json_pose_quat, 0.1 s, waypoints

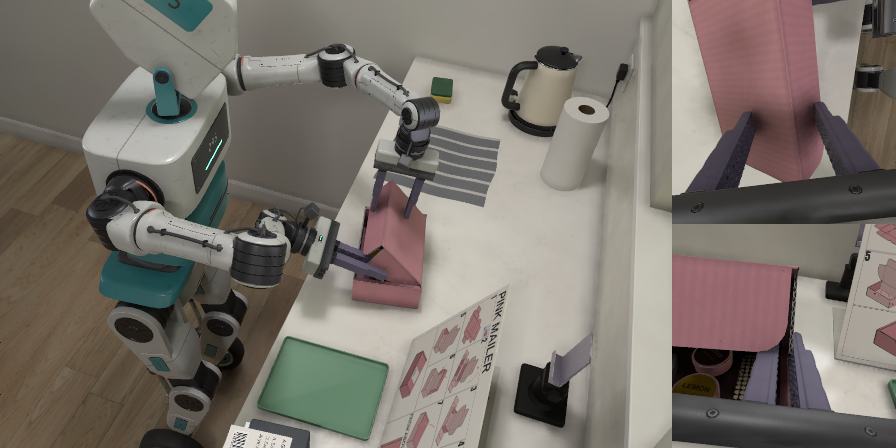R 536 -72 101, 95 3 -31, 2 -100 -4, 11. L 529 66 157, -12 -6 -99, -99 -7 12, 65. Base. Camera 586 -985 1179, -12 68 -72, 98 21 4
{"right": {"position": [0.536, -0.072, 0.101], "rotation": [0.021, -0.810, 0.004, -0.587], "gripper": 0.011}, "left": {"position": [0.529, 0.066, 0.157], "rotation": [0.063, 0.732, -0.677, -0.024], "gripper": 0.065}, "base": [0.000, 0.000, 0.000]}

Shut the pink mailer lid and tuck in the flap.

{"right": {"position": [0.504, -0.074, 0.103], "rotation": [0.016, -0.862, 0.004, -0.506]}, "left": {"position": [0.531, 0.066, 0.153], "rotation": [0.058, 0.733, -0.677, -0.021], "gripper": 0.063}}
